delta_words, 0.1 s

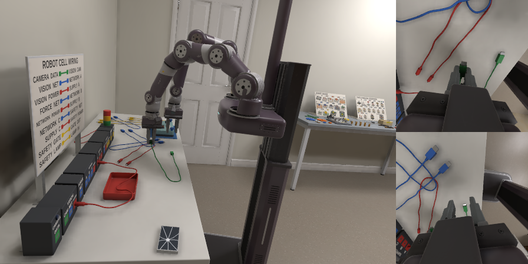R -98 413 1324, -1 100 1, 97 1 25, 36. L -187 438 1186, 1 100 1, 97 -1 25, 15. Base. Camera 1322, 3 29 96, 99 -12 0

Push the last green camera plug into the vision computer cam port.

R right 8 down 19 near 54 tipnear 1 L left 16 up 9 near 10 tipaway 0 close 14 B500500500
